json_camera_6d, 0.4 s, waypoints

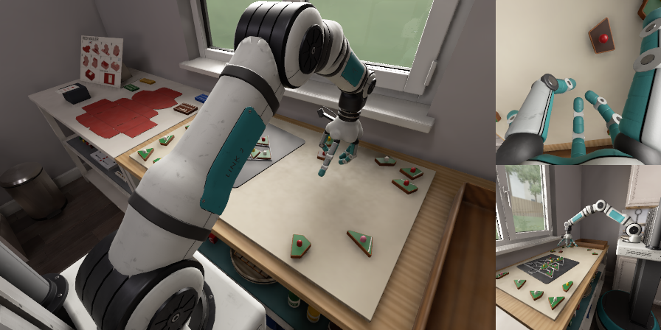R 289 -26 834, 1 76 65, 94 22 -26, 24, tips 0 -20 146, 112 -36 129, 12 16 147, -12 16 147, -111 -36 131. Base. Camera 613, -7 -77 -63
{"arm": {"position": [0.289, -0.026, 0.834], "rotation": [0.341, -0.617, 0.710, 0.940, 0.218, -0.262], "gripper": 0.024, "thumb": [0.000, -0.020, 0.146], "index": [0.112, -0.036, 0.129], "middle": [0.012, 0.016, 0.147], "ring": [-0.012, 0.016, 0.147], "little": [-0.111, -0.036, 0.131]}, "base": [0.000, 0.000, 0.000]}

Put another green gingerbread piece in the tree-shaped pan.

{"arm": {"position": [0.420, 0.002, 0.788], "rotation": [0.726, -0.478, 0.495, 0.688, 0.482, -0.543], "gripper": 0.024, "thumb": [0.000, -0.020, 0.147], "index": [0.112, -0.036, 0.129], "middle": [0.011, 0.015, 0.147], "ring": [-0.012, 0.016, 0.147], "little": [-0.113, -0.037, 0.129]}, "base": [0.000, 0.000, 0.000]}
